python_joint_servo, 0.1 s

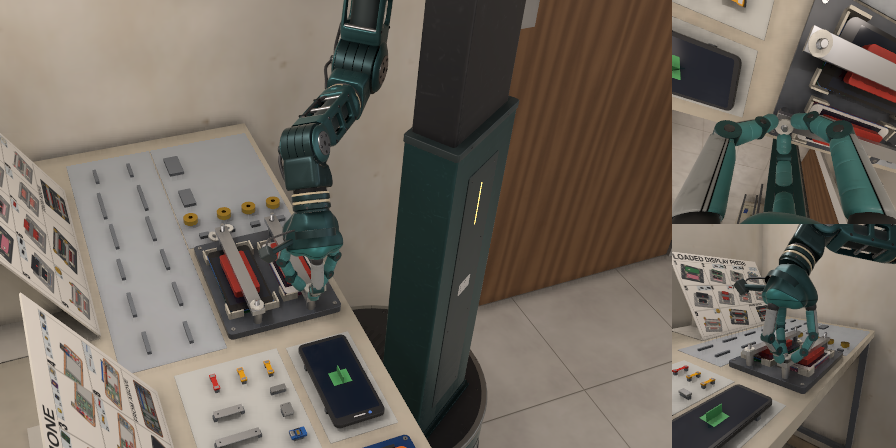R joints -105 6 89 23 -62 143, -61 373 63, 0 0 -100, 74 -68 0, 18, tips 0 -17 153, 16 9 152, -15 9 153. Torso joints 825. Base. Camera -661 1200 1030, 43 -64 -63, -82 -58 3
arm.servo_j([-1.838, 0.113, 1.557, 0.395, -1.086, 2.501])
arm.gripper.move(0.018)
arm.move_thumb(0.000, -0.017, 0.153)
arm.move_index(0.016, 0.009, 0.152)
arm.move_middle(-0.015, 0.009, 0.153)
torso.move(0.825)
base.move(0.000, 0.000, 0.000)

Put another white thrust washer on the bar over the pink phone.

arm.servo_j([-1.838, 0.112, 1.556, 0.396, -1.086, 2.501])
arm.gripper.move(0.016)
arm.move_thumb(0.000, -0.016, 0.153)
arm.move_index(0.015, 0.009, 0.152)
arm.move_middle(-0.014, 0.009, 0.153)
